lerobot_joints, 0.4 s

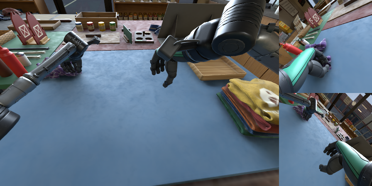R joints 82 55 -49 132 60 -85 46, 495 -113 153, 14 4 -99, 93 35 14, 44, tips 15 17 124, 21 77 126, 4 77 125, -13 77 122, -28 79 109. L joints 84 19 -56 54 17 -86 72, 755 252 14, 7 7 -100, -67 -74 -10, 6, tips 17 -41 120, 21 -60 124, 4 -65 124, -12 -64 122, -28 -66 109. Torso joints 142. Base. Head -6 30. Camera 204 -10 380, 70 -9 -71, -10 -99 3
{"right_j1.pos": 82.2, "right_j2.pos": 54.9, "right_j3.pos": -49.2, "right_j4.pos": 132.0, "right_j5.pos": 59.6, "right_j6.pos": -84.9, "right_j7.pos": 46.3, "right_grip.pos": 46, "right_thumb_x.pos": 15.0, "right_thumb_y.pos": 17.3, "right_thumb_z.pos": 124.3, "right_index_x.pos": 21.3, "right_index_y.pos": 76.5, "right_index_z.pos": 125.6, "right_middle_x.pos": 3.7, "right_middle_y.pos": 76.7, "right_middle_z.pos": 125.4, "right_ring_x.pos": -12.6, "right_ring_y.pos": 77.0, "right_ring_z.pos": 121.7, "right_little_x.pos": -27.9, "right_little_y.pos": 79.0, "right_little_z.pos": 109.4, "left_j1.pos": 84.5, "left_j2.pos": 19.2, "left_j3.pos": -55.6, "left_j4.pos": 54.2, "left_j5.pos": 17.2, "left_j6.pos": -85.8, "left_j7.pos": 72.4, "left_grip.pos": 7, "left_thumb_x.pos": 16.7, "left_thumb_y.pos": -41.5, "left_thumb_z.pos": 120.1, "left_index_x.pos": 20.8, "left_index_y.pos": -60.4, "left_index_z.pos": 123.6, "left_middle_x.pos": 4.1, "left_middle_y.pos": -65.5, "left_middle_z.pos": 124.1, "left_ring_x.pos": -12.2, "left_ring_y.pos": -63.9, "left_ring_z.pos": 121.7, "left_little_x.pos": -27.7, "left_little_y.pos": -66.1, "left_little_z.pos": 109.2, "t1.pos": 142.2, "forward.pos": 0.0, "left.pos": 0.0, "turn_left.pos": 0.0, "pan.pos": -6.0, "tilt.pos": 29.9}

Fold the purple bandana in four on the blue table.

{"right_j1.pos": 82.2, "right_j2.pos": 54.9, "right_j3.pos": -49.3, "right_j4.pos": 132.0, "right_j5.pos": 59.6, "right_j6.pos": -84.9, "right_j7.pos": 46.3, "right_grip.pos": 46, "right_thumb_x.pos": 15.1, "right_thumb_y.pos": 17.2, "right_thumb_z.pos": 124.3, "right_index_x.pos": 21.3, "right_index_y.pos": 76.6, "right_index_z.pos": 125.6, "right_middle_x.pos": 3.8, "right_middle_y.pos": 76.0, "right_middle_z.pos": 125.3, "right_ring_x.pos": -12.6, "right_ring_y.pos": 76.5, "right_ring_z.pos": 121.8, "right_little_x.pos": -27.8, "right_little_y.pos": 78.3, "right_little_z.pos": 109.4, "left_j1.pos": 84.6, "left_j2.pos": 19.2, "left_j3.pos": -55.5, "left_j4.pos": 53.8, "left_j5.pos": 17.3, "left_j6.pos": -85.5, "left_j7.pos": 72.2, "left_grip.pos": 1, "left_thumb_x.pos": 16.8, "left_thumb_y.pos": -47.6, "left_thumb_z.pos": 119.2, "left_index_x.pos": 20.8, "left_index_y.pos": -54.5, "left_index_z.pos": 122.5, "left_middle_x.pos": 4.1, "left_middle_y.pos": -60.2, "left_middle_z.pos": 123.1, "left_ring_x.pos": -12.2, "left_ring_y.pos": -58.8, "left_ring_z.pos": 121.7, "left_little_x.pos": -27.8, "left_little_y.pos": -61.0, "left_little_z.pos": 109.1, "t1.pos": 142.2, "forward.pos": 0.0, "left.pos": 0.0, "turn_left.pos": 0.0, "pan.pos": -6.0, "tilt.pos": 29.9}
